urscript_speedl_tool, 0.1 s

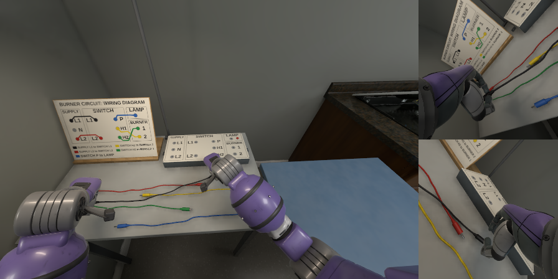R 17 536 351, 13 98 14, -45 -7 89, 10, tips 17 29 106, 18 64 107, 6 43 74, -10 40 66. L -362 449 182, -41 91 -9, 23 0 -97, 1, tips 18 -35 106, 19 -56 108, 6 -45 62, -10 -43 55. Base. Head -3 44. Camera 570, 0 69 72, 100 0 0

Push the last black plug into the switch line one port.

speedl(in_tool([0.054, 0.000, -0.010, 0.28, 0.03, 0.04]), a=5) # right
rq_move(229) # right
set_thumb([0.000, 0.000, 0.000]) # right
set_index([0.000, 0.000, 0.000]) # right
set_middle([0.000, 0.000, 0.000]) # right
set_ring([0.000, 0.000, 0.000]) # right
speedl(in_tool([-0.066, 0.045, 0.031, 0.00, 0.00, 0.00]), a=5) # left
rq_move(255) # left
set_thumb([0.000, 0.000, 0.000]) # left
set_index([0.000, 0.000, 0.000]) # left
set_middle([0.000, 0.000, 0.000]) # left
set_ring([0.000, 0.000, 0.000]) # left
set_base([0.000, 0.000, 0.00])
set_head([0.00, 0.00])
